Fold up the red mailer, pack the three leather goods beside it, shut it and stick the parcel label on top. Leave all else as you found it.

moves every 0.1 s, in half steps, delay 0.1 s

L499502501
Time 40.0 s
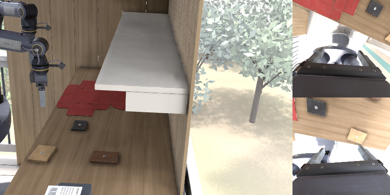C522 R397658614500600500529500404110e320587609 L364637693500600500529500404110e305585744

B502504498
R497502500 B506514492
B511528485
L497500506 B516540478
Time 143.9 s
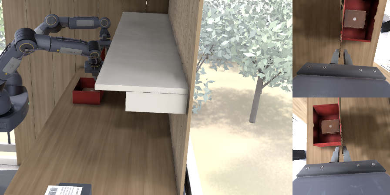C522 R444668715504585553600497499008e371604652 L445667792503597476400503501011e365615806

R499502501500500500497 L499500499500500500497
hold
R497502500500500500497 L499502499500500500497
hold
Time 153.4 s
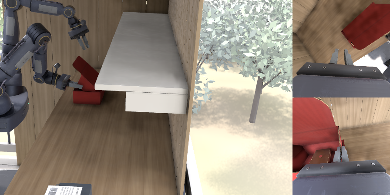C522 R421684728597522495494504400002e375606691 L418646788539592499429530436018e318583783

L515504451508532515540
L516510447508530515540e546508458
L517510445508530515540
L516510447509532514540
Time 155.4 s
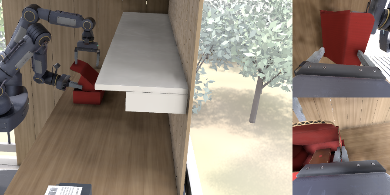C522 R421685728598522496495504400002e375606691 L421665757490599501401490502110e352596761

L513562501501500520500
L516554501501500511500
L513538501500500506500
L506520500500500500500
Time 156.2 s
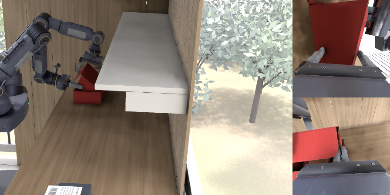C522 R421685728597522495494504400002e375606691 L424678757475597501403475502110e362605760

hold
hold
hold
R474492498
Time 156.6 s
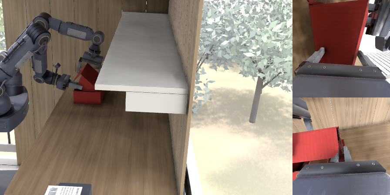C522 R421684728597523495494505400014e375606691 L424678757475597501403475502110e362604760

R440478494499502504500 L501502501500500497476
R438474471496498513500
R460480434494494524532
R483492406490492532500 L504510498501500493500
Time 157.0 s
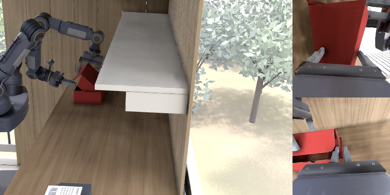C522 R410680721594533496495501400014e366597680 L424678757477597501403477503103e362604760

R496498397486492530500 L504514498501500487500
R500500395484492529500 L504518498501500482500
R503502398483492528500 L507518498500500479500
R506504395482492529500 L504522498499500475500
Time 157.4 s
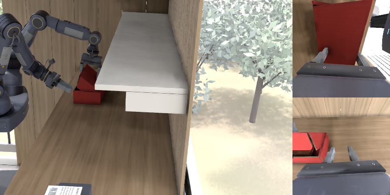C522 R410680698585552497503490401046e345589653 L426680757489599501401489503086e357600760

R505504396483494531500 L499524499500500470500e456470498
R506502398484494529500 L494526500500500467500e452468497
R505502402484492526500 L494524500498500469500
R507502403484492526500 L493520502499500480523
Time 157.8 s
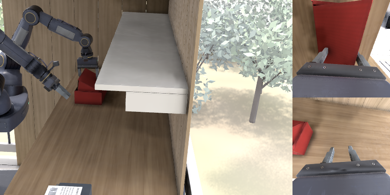C522 R412680675572569493511479403046e323587645 L425685757512599500401512503086e347594760

R507500409483492525500 L494510500501500501500
R507502409483492525500 L496506502501500514500
R504504409484492526500
R504504404483494528500
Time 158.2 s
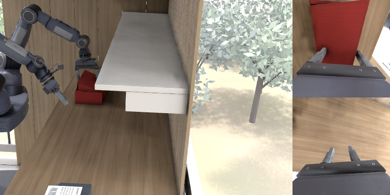C522 R413680654558581488521471406046e318587645 L424687757510599500401510503110e348594760

R504502401483492528500 L497502500
R505502396482492529500 L494496500
R505504399482492529500 L486468501500500503500
R505504396482492529500 L472444501500500503500
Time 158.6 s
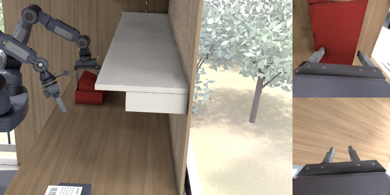C522 R415681632540589480533466412046e324587644 L423684757509600501400509503110e347593761

R506502395483492528500 L448450501500500506500
R506502398481492526500 L431478502500500508500
R506504395480488519500 L434510502e461484508
R505506399479486511500 L446534503500500506500
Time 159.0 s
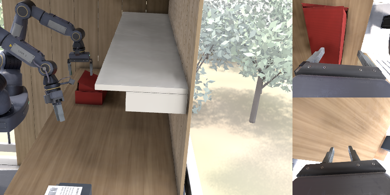C522 R416681609525592471546462419046e335590643 L411678757505600501400505503110e337588764

R506506395476482503500 L465540500
R506504398476478497500 L483540501
R505504399476476494500 L490542502
R505506396476476494500 L493540502
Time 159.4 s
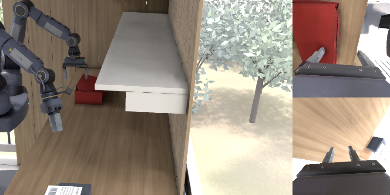C522 R417683586530586459557449435046e340592640 L406687757504600501400504503110e337588764

R506506398476478494500 L496532502
R506506398476478494500 L497522500
R508506399476476494500 L497510500
R508506396476476494500 L497500500
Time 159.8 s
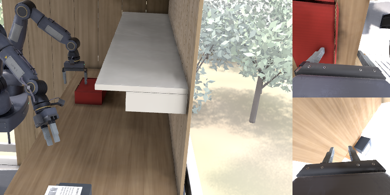C522 R419684563541577451565438456046e344597633 L406691757504600501400504503110e339589763

R506506398477476493500 L497472500
R506506398477476493500 L499442501
R505506399476478494500 L499430501e469486510
R508506399476478494500 L499436501e473490506
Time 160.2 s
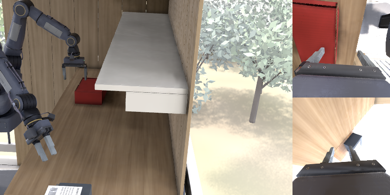C522 R420685540553566446568430480046e341607618 L406681757504600501400504503110e334587765

R508506396476476494500 L499462501
R505504408478478494500 L499490501
R500500446488488495500
R499498486
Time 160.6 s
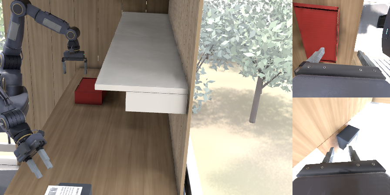C522 R421687521562557446567426499046e332623602 L405676757503600501400503503110e332587766

hold
hold
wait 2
R502500504
hold
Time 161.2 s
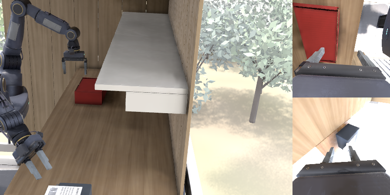C522 R421686521562556446567426500046e332623602 L406676757503600501400503503110e332587766

hold
hold
B500497500
B498485500
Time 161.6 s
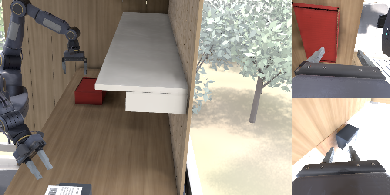C522 R422686521562556446567426500046e332623602 L406676757503600501400503503110e332587766

R500500500 B496473500
R498504496500500500500 B496468500
B497475500
hold
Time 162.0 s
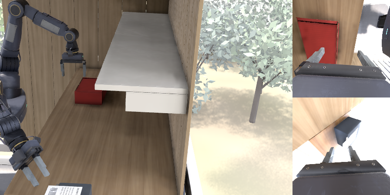C522 R422687509562556446567426500046e332623590 L406676744503600501400503503110e332587754

hold
L500502506
hold
hold
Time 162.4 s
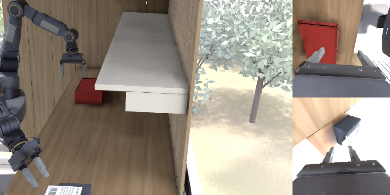C522 R422686509562556446567426500046e332623590 L405676745503600501400503503110e332587754

hold
R526514480
R550524459500502500500
R556522459
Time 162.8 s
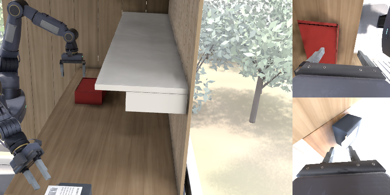C522 R427689504562556446567426499046e337630587 L405676745503600501400503503110e332587754

R544504467
R524488479
R504474493
R496478499
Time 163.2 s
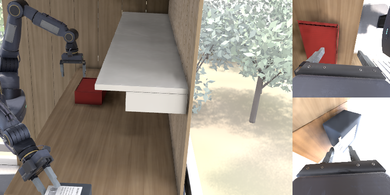C522 R433687499562556445567426499046e343636586 L405676745503600501400503503110e332587754

hold
hold
R499500501500500500496
hold
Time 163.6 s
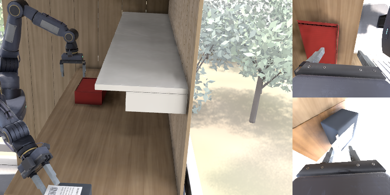C522 R433686499562556445567426499046e343636586 L405676745503600501400503503110e332587754

hold
hold
R501500501499500499496
hold
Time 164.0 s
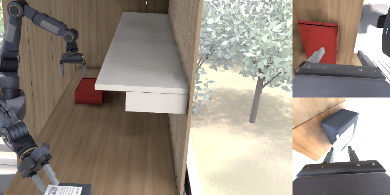C522 R432686499562556445567426499039e342635586 L405676745503600501400503503110e332587754

R503502500500500500496
hold
R504500501499500499496
hold
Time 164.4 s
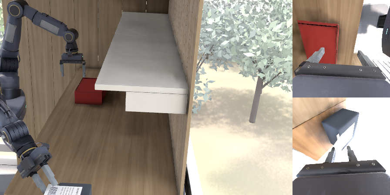C522 R432686500562556445567426499032e342635586 L405676745503600501400503503110e332587754

R503502500500500500496
hold
R500500500500500500496
hold
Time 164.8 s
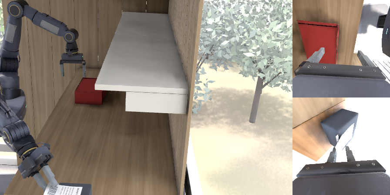C522 R433686499562556445567426499024e343636586 L405676745503600501400503503110e332587754

R499502501500500500496
hold
R499500501500500500496
hold
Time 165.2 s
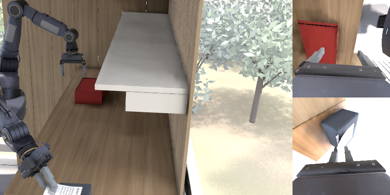C522 R433686500562556445567426499016e343636586 L405676745503600501400503503110e332587754

R500500500500500500496
hold
R499502501500500500497
R499500501
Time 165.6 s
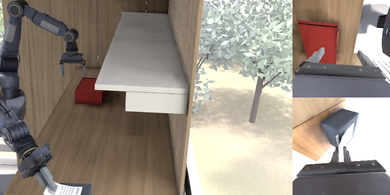C522 R433686500562556445567426499008e343636586 L405676745503600501400503503110e332587754

hold
R500500500500500500497
hold
hold
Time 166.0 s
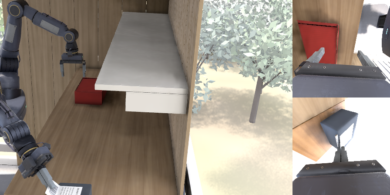C522 R433686499562556445567426499000e343636586 L405676745503600501400503503110e332587754

hold
R493472502 L508500512500484500460
R483444506500500500500 L517500523500468500460
R467424524 L520500526499462501460
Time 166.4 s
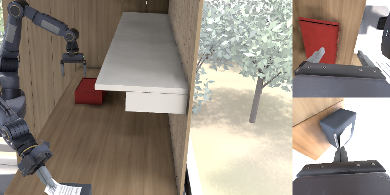C522 R431680500562556445567426499000e341632587 L407676747503600501400503491106e334587753

R455428543 L520500526499462501460
R461442567499494504500 L520502526500464500460
R475464588498488509500 L520502526499464499460
R489482598498484509500 L518500525499464499461
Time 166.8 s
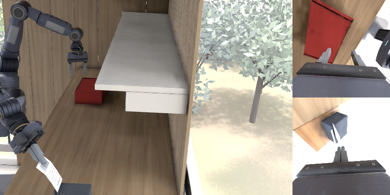C522 R423667514562557447569428503000e331614596 L412675753502600501407502464053e338589751

R498492606496482510500 L520500526500462500500e519510485
R504498609496482510500 L521500524500462500500e523512483
R505500607498482511500 L521500524500464500500
R504498609496482513500 L520500526500464500500
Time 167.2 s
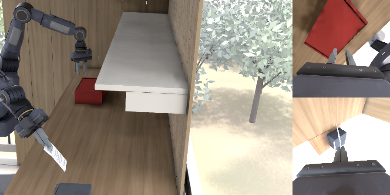C522 R424666537564561454573433514000e327602607 L416675758502600501421502438028e342591749

R502498607495482512500 L520502526499464501500
R502498607496482510500 L521500524497462500500
R502500607498482511500 L520500526500462500500
R504498606498482511500 L518500525500464500500
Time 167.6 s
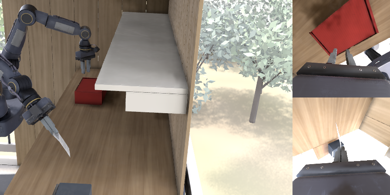C522 R424665561565565460576441526000e325593620 L421675764501600501442501419028e347594748

R504498606498482511500 L520502526500464500500
R502498605498484511500 L520500523500464500500e525516493
R504498606496484510500 L520500523500462500500e525518493
R504500606496482510500 L520500523499464499500e524518497
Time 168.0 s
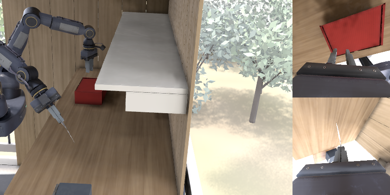C522 R425664584564569466577448538000e323588630 L426675769500600501468501405028e353597747

R502500605498482511500 L518502525499464499500
R502498607498482511500 L520500526500462500500
R504498606496482510500 L520500523499466501500
R502500605496482510500 L512500514500480500500
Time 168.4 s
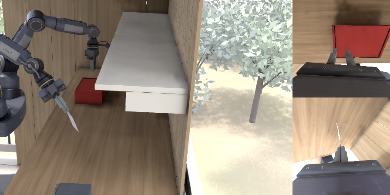C522 R426664608562574473574455550000e320586636 L430674774500600500495500400028e358601748

R502500605498484511500 L502502504500494500500
R502500607499482510500
R503500598500482506500
R500502559
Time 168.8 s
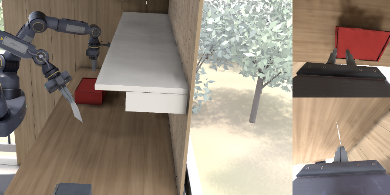C522 R427663631560577480570461560000e320586636 L431675775500600500497500400028e359602748

R498502520501496501500
hold
hold
hold
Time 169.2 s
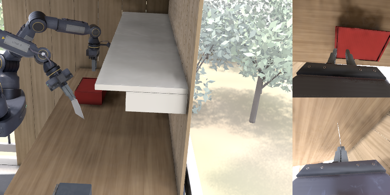C522 R426663633560578481569461561000e320586635 L431675775500600500497500400028e359602748

R500502500
R500502524501496499500
R501502568507488495500
R502502599510480495500
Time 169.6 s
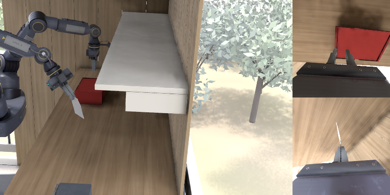C522 R427663640562577485566459563000e320586635 L431675775500600500497500400028e359602748

R502504607511478497500
R502504607513478495500
R501502606511478494500e535518459
R501502606510478495500e551524449
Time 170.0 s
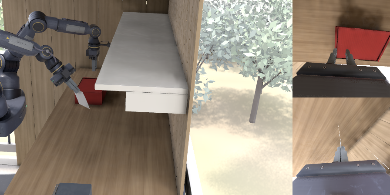C522 R427664664566575502553451569000e326589629 L431675775500600500497500400028e359602748

R502504602510480495500e562528456
R502504607513480495500e569530468
R502504605513480495500e573530479
R502502605511478494500e576528491
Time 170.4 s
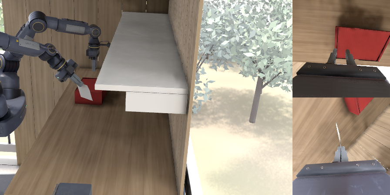C522 R428664687567572519541444572000e340595621 L431675775500600500497500400028e359602748

R501504606511478494500e579528502
R501504606511478494500e578528512
R501504606510478495500e578530522
R502502605511480497500e575532527
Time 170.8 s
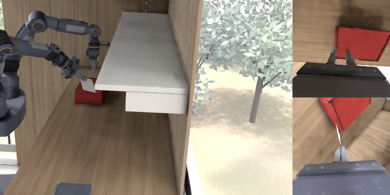C522 R429665711565567535526437573000e358602623 L431675775500600500497500400028e359602748

R501502606513480495500e572532533
R501502603511478494500e567532539
R501502603511478494500e563534544
R501504606511478494500e563538549
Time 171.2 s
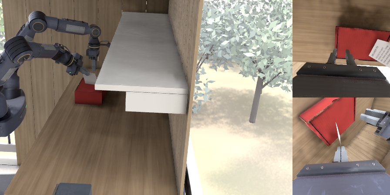C522 R430665735561561550512430571000e374609632 L431675775500600500497500400028e359602748

R499506602511480494500e559540551
R499522572510484495500
R500546521
R498558485
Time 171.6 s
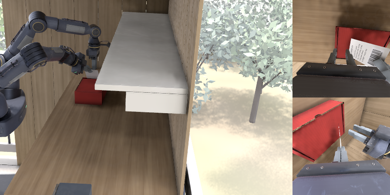C522 R430671750556556560502426567000e384617640 L431675775500600500497500400028e359602748

R497560476
R499556480
R499550486e521538486
R499538489
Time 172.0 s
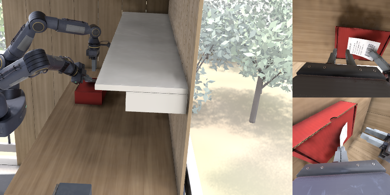C522 R430683746556556561502426567000e388624637 L431675775500600500497500400028e359602748

hold
hold
R499500499
R499500499500498500500
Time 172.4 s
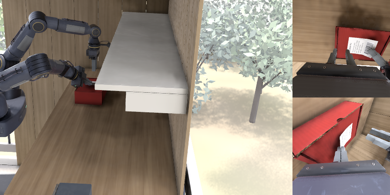C522 R430685745556556561502426567000e389626636 L431675775500600500497500400028e359602748

hold
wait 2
R499502499
R498502496 L499500499
R497502494
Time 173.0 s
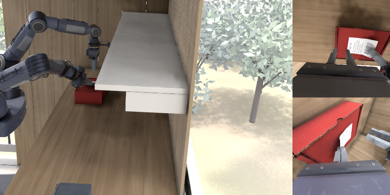C522 R430685745556556561502426567000e388626636 L431675775500600500497500400028e359602748

hold
L499500499
hold
L498504496
L498528482
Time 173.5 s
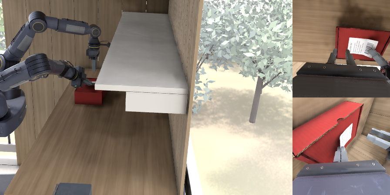C522 R430685744556556561502426567000e388626636 L431675775500600500497500400028e359602748

L498554466
L498562466
L499556475
L499546486
